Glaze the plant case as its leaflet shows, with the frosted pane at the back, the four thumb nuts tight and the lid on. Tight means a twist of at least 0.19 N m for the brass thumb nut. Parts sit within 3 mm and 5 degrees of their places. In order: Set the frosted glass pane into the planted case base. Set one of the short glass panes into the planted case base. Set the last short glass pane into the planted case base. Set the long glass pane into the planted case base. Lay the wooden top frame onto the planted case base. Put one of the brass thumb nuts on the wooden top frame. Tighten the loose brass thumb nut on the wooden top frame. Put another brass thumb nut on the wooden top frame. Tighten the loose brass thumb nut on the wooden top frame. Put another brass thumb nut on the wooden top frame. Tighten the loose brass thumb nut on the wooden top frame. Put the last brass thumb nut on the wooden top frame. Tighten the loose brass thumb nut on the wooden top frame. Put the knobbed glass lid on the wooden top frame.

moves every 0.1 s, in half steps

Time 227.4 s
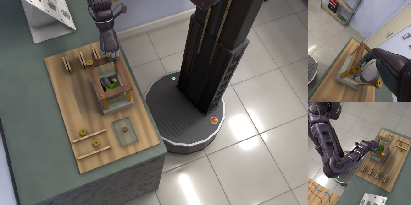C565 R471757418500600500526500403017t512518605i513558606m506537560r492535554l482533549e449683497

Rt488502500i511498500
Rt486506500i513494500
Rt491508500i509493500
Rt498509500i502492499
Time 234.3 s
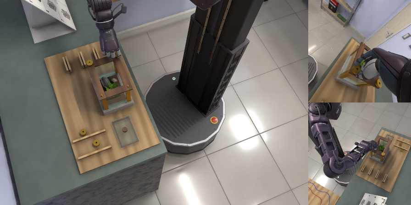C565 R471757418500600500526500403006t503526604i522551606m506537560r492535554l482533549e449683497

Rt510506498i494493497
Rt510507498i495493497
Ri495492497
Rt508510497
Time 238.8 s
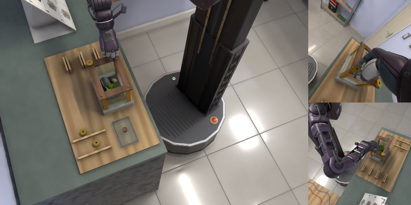C565 R471757418500600500526500403012t511522605i513554606m506537560r492535554l482533549e449683497

Rt501495500i500505500
Rt497497500i504503500
Rt491501500i510500500
Rt486505500i513495500
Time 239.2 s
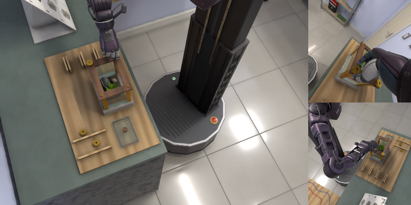C565 R471757418500600500526500403018t508518605i517559606m506537560r492535554l482533549e449683497

Rt487507500i511493500
Rt495508499i505492499
Rt504510499i498491498
Rt509511499i494489497
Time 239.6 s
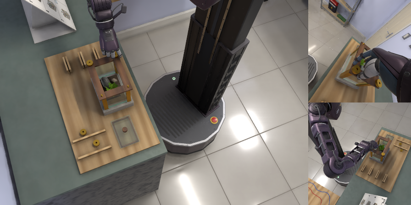C565 R471757418500600500526500403004t499527605i527550605m506537560r492535554l482533549e449683497

Rt509506500i494492498
hold
Rt509505500i495493498
Rt509506499i494493497
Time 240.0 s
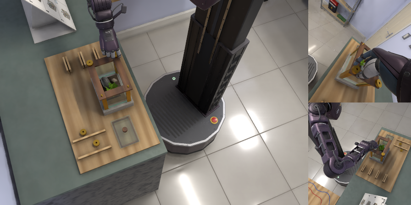C565 R471757418500600500526500403004t501527605i524550606m506537560r492535554l482533549e449683497

Rt510506498i494493497
Rt511507498i494493497
Rt511507498i494492497
Rt511508498i495491497
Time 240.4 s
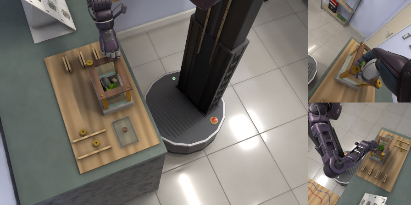C565 R471757418500600500526500403009t506524605i518553606m506537560r492535554l482533549e449683497

Rt509509497i496490497
Rt504499500i497501500
Rt503497500i499503500
Rt501495500i500505500
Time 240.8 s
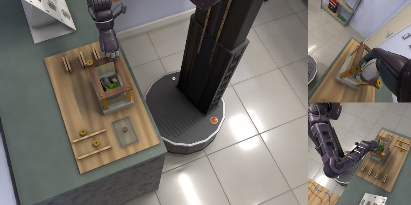C565 R471757418500600500526500403013t511521605i513556606m506537560r492535554l482533549e449683497

Rt498496500i502503500
Rt492499500i507501500
Rt488503500i512497500
Rt487507500i513494500
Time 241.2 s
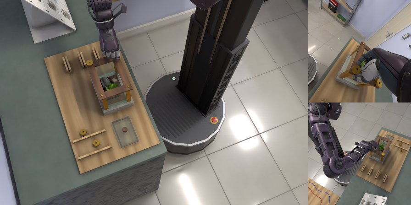C565 R471757418500600500526500403018t507518605i517558606m506537560r492535554l482533549e449683497

Rt492508499i508493499
Rt500509500i500491499
Rt507511499i495489498
Rt509510499i494489497
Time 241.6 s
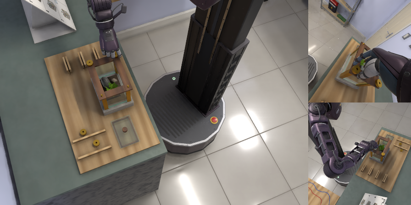C565 R471757418500600500526500403003t500528605i526549606m506537560r492535554l482533549e449683497

Rt509505500i495493498
Rt509505500
Rt509505499i494494497
Rt509505498i494494497
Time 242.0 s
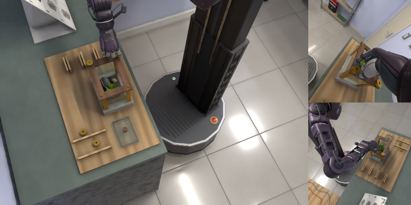C565 R471757418500600500526500403004t502527605i524549606m506537560r492535554l482533549e449683497

Rt510506498i494493497
Rt510507498i494493497
Rt510508498i495492497
Ri496491497
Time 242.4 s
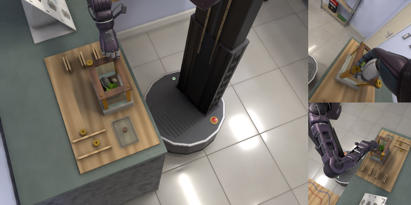C565 R471757418500600500526500403010t509523605i516553606m506537560r492535554l482533549e449683497

Rt507510497
Rt502498500i498502500
Rt501495500i499505500
Rt499495500i500505500
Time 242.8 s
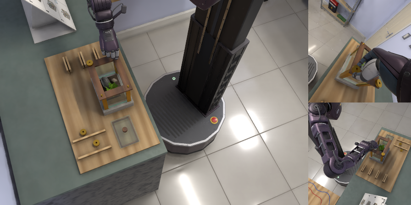C565 R471757418500600500526500403013t512521605i513556606m506537560r492535554l482533549e449683497

Rt495497500i505503500
Rt489501500i510499500
Rt486505500i513495500
Rt490508500i510493500
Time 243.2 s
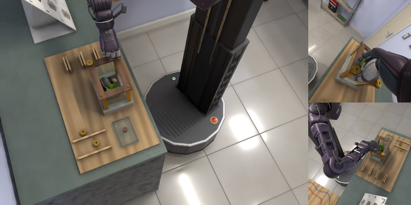C565 R471757418500600500526500403015t502519605i523557606m506537560r492535554l482533549e449683497

Rt497509499i503492499
Rt505510499i497490498
Rt508511499i493489497
Rt509505500i495492498
